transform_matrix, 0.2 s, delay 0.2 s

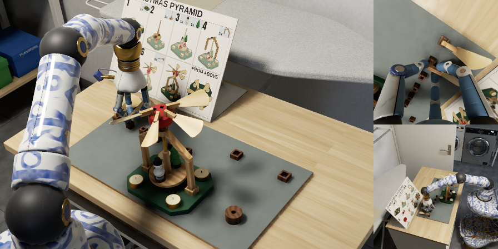R 606 183 48, -11 2 -99, 97 -20 -11, 15, tips 0 -25 147, 10 4 145, -10 4 144. Base. Camera -375 -594 959, 67 41 -61, 47 -88 -8
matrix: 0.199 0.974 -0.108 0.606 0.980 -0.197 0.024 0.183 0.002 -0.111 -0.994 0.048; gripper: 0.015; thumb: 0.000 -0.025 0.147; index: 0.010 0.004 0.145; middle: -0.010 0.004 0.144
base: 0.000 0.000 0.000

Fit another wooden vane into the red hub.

matrix: 0.082 0.991 -0.109 0.591 0.997 -0.081 0.011 0.167 0.002 -0.110 -0.994 0.103; gripper: 0.000; thumb: 0.000 -0.026 0.147; index: 0.004 0.003 0.142; middle: -0.005 0.003 0.142
